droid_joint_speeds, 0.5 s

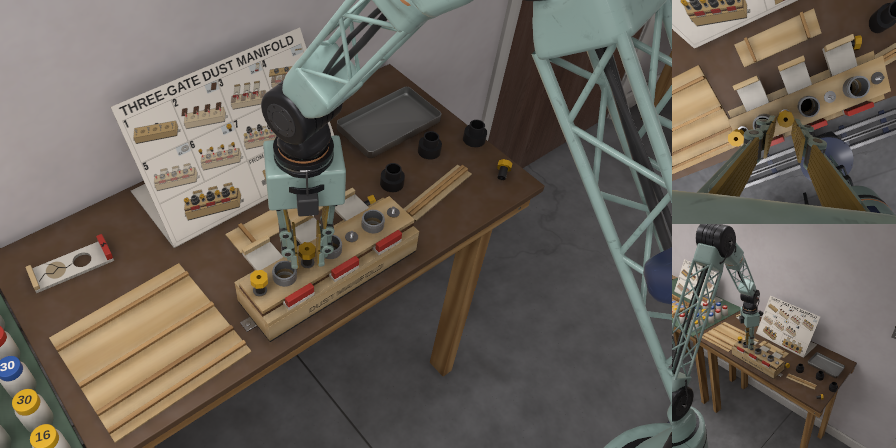R joints -12 32 115 -1 32 43, 689 143 135, 0 -1 -100, -51 -86 0, 33. Torso joints 153. Camera 69 573 1117, 50 -40 -77, -61 -79 1

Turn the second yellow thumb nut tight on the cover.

[0.06, 0.04, -0.10, 0.00, 0.06, -0.06, 0.81, 0.000]
